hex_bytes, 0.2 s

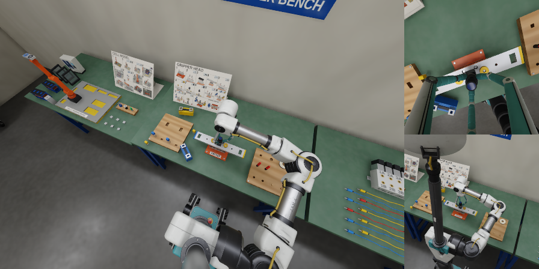R 107 819 396, -1 100 0, 25 0 -97, 26, tips 0 -19 199, 16 9 199, -17 10 199. Base. Camera 973, 0 88 47, 100 0 0

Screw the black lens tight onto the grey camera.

7F8804802806816DBEF048008237F27C37E97E38287DD7EB800800800
